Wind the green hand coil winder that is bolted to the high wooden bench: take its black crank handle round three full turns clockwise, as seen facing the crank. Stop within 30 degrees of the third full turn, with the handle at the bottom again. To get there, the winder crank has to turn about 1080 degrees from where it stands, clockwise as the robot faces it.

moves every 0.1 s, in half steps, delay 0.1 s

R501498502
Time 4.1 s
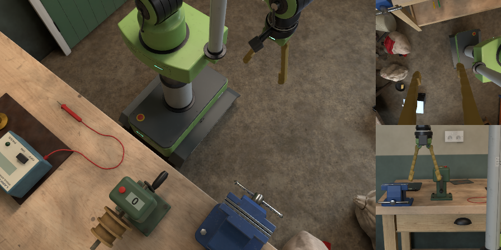C567 R553672363501600499423501564096e468563465

R501504502
R503514501e510512497
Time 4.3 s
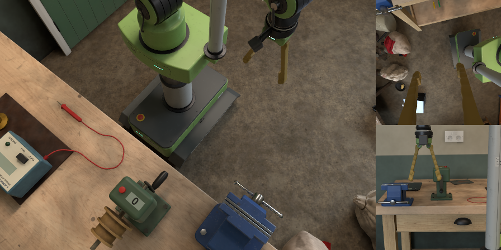C567 R553672363501600500423501564096e468563466

R503526503e508528498
R503538503e508540498
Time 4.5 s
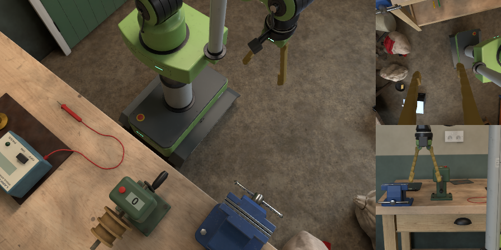C567 R553674363501600500423501564096e468564465

R501548502e511542494
R503550501e511542494
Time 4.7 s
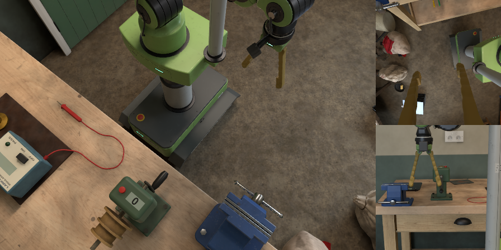C567 R553679363501600500423501564096e468568465

R503548501e511540494
R503544501e509540495
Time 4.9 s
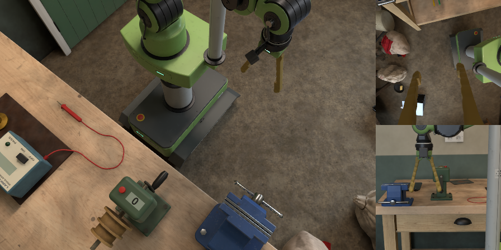C567 R553685363501600500423501564096e468573465

R503540501e508540498
R501536502e508540498
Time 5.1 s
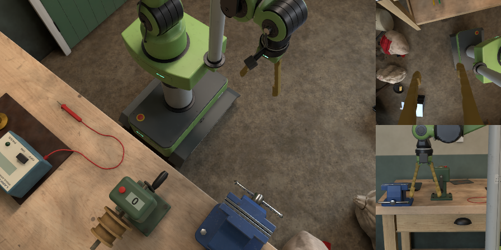C567 R553690362501600500423501564096e468577465

R501538502e508540498
R503540501e508540498
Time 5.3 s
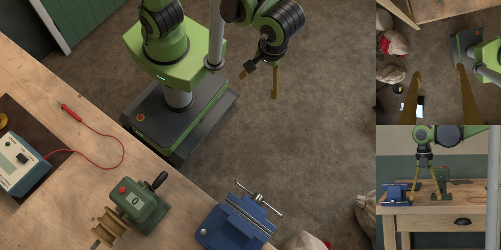C567 R553694363501600500423501564096e468582465

R503540503e508540498
R503540503e508540498
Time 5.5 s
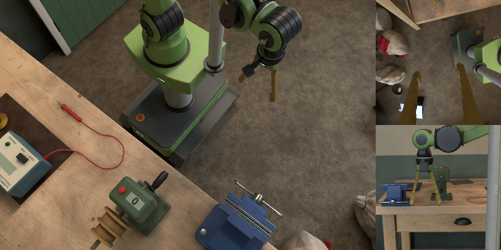C567 R553698363501600500423501564096e468586465

R501538502e508540498
R503532501e506540500
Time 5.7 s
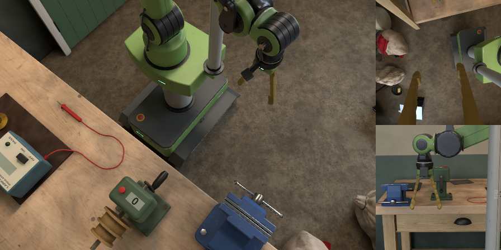C567 R553703363501600500423501564096e468591465

R501522502e504536501
R501512502e506520500
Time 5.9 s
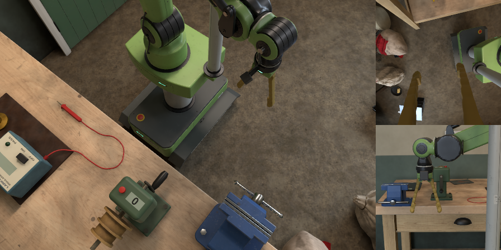C567 R553706363501600500423501564096e468595465

hold
hold
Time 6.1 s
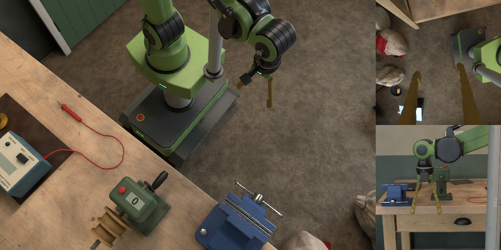C567 R553707363501600500423501564096e468598466

hold
hold
R486496490497500503500
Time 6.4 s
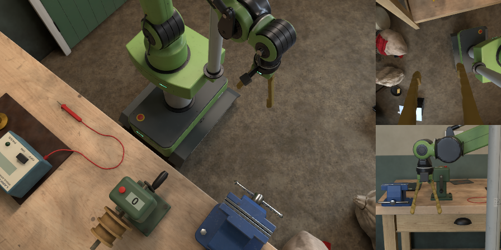C567 R553707363501600500423501564096e468598466

R467490475492500507495
R447486460489500510500
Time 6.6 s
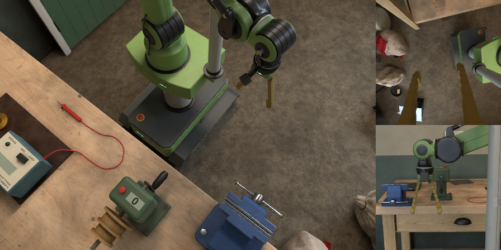C567 R552707362500600499423501564096e468598466

R434482450485500513490
R422480441483500514500
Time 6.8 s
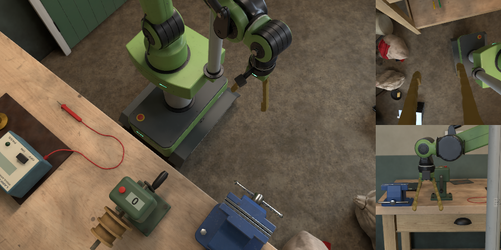C567 R546705357497600495423501564096e467598467

R414480435482500516491
R412484434480502517500
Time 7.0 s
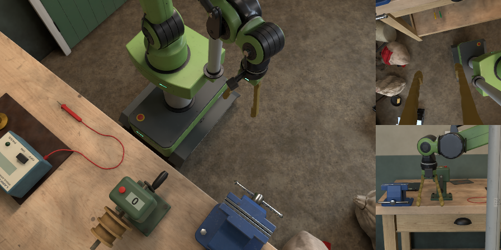C567 R538703351492599489423501564086e467598469

R411484432478502517496
R413486433479500519500
